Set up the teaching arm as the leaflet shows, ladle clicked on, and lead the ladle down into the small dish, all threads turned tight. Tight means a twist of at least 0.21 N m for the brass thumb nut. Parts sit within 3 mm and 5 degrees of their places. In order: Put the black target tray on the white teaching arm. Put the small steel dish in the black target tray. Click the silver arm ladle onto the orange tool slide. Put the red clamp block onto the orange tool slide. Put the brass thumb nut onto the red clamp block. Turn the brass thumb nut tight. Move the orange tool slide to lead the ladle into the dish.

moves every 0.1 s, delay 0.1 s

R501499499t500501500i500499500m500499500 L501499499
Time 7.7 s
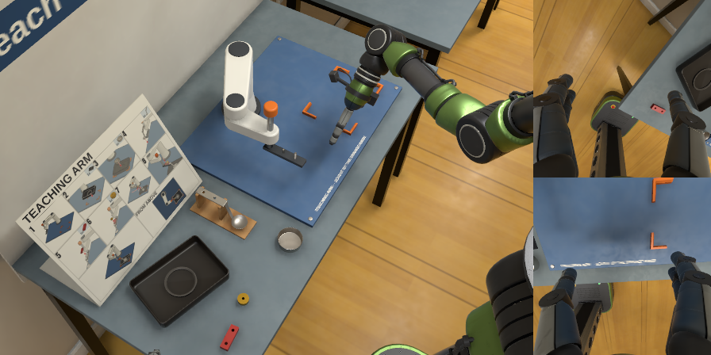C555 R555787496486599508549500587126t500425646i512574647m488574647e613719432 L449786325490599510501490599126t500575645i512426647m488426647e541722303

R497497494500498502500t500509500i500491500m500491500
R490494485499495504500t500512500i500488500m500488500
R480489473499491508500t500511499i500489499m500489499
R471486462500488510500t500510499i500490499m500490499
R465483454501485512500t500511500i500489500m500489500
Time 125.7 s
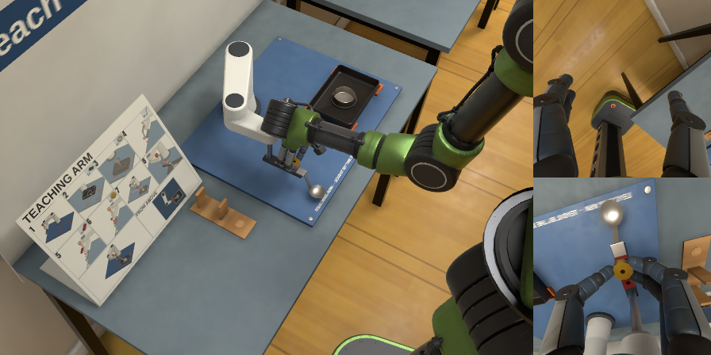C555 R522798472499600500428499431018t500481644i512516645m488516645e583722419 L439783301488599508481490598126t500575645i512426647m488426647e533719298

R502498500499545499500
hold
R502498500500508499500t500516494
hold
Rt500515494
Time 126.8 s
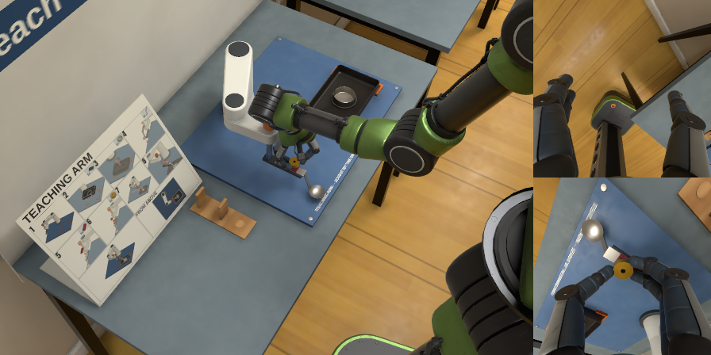C555 R522798472500600500402500481020t500481645i512518646m488518646e576719425 L439783301488599508481490598126t500575645i512426647m488426647e533719298

R501499500500443500500
R501499500501438500500
R501499500501437500500i500502500m500502500
R501500500501436501500t500499500
R500500500501436501500i500502500m500502500
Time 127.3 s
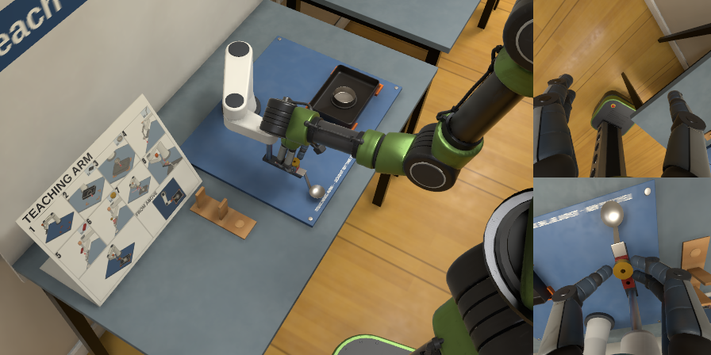C555 R522798472500600499444499417026t500478645i512520646m488521646e586723418 L439783301488599508481490598126t500575645i512426647m488426647e533719298

R500500500501437501500t500499500i500502500
R501499500501438501500
R501499500501441501500t500499501
R501499501501458502500
R500499501501478502500
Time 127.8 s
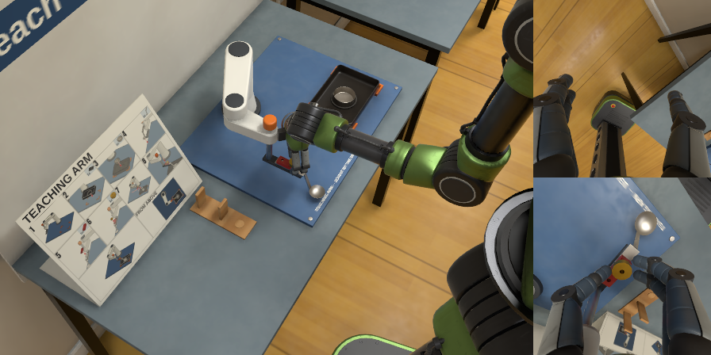C555 R521798472501600499534499406029t500476645i512523646m488523646e599724411 L439783301488599508481490598126t500575645i512426647m488426647e533719298

hold
Rm500500501
R501500500
Rt500504499i500497500m500498500
Rt500506500i500496500m500495500
R502500500500503500500i500496500m500495500
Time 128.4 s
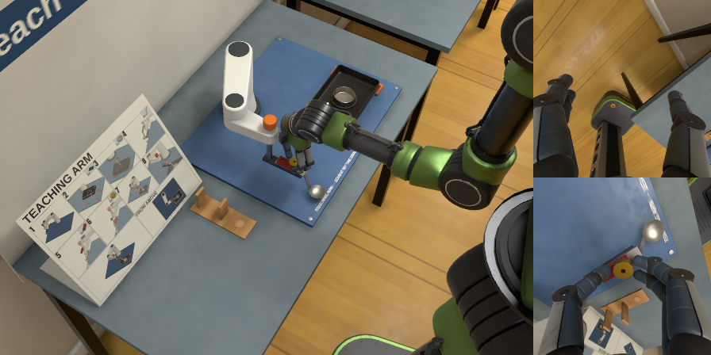C555 R521798472500600500551500414029t500477646i512523646m488523647e601724410 L438783301488599508481490598126t500575645i512426647m488426647e533719298

R502500500499516500500t500501500i500499500m500498500
R502500500499532500500t500508497i500495499m500494498
R501500500499549499500t500514494i500491497m500490496
R501500500500560499500t500513495m500492497
R501499500500566499500t500513495m500492497
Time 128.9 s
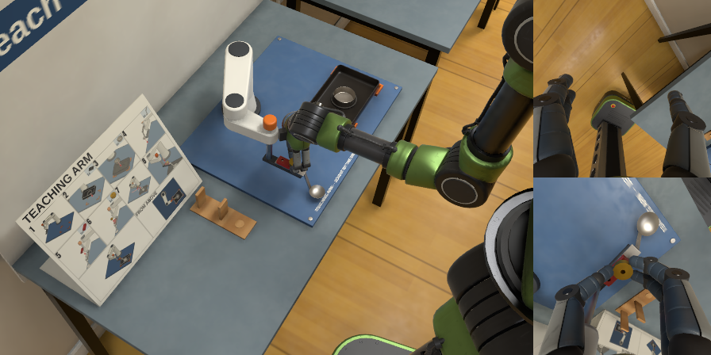C555 R521798472500600499522499403019t500481645i512517646m488518646e598724411 L439783301488599508481490598126t500575645i512426647m488426647e533719298

R502499499501568499500t500513495i500492497m500491497
R501499499501568499500
R501499499500568499500t500515494i500489496m500488496
R501499500499568499500t500516494
R501498500499566499500
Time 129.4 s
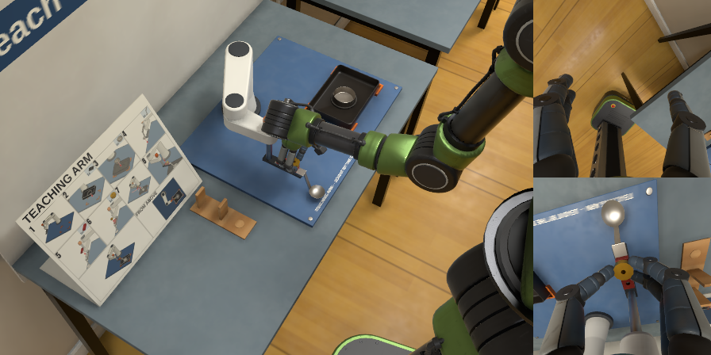C555 R522798472499600500430499429018t500482644i512517645m488518646e584722419 L439783301488599508481490598126t500575645i512426647m488426647e533719298

R501498500499548499500
hold
hold
R501498501499502500500t500514494
hold
